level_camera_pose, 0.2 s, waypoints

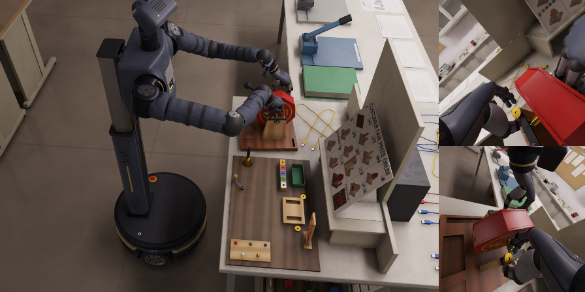R 268 1351 1496, 0 100 -1, 69 0 72, 32, tips 15 23 124, 24 70 125, 6 70 125, -10 40 66, -21 39 60. L 331 1348 1646, 0 100 0, -99 0 14, 32, tips 14 -23 124, 23 -71 125, 6 -70 125, -10 -40 66, -21 -39 60. Base. Camera 1535, 1 73 69, 100 -2 0
R567838624500600499569500572032t500500500i500500500m500500500r500500500l500500500 L583837662500600500401500514032t500500500i500500500m500500500r500500500l500500500 B500500500

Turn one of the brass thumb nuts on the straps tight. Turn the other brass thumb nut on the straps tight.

R567839624500600500563500577031 L583839662500600500401500516032
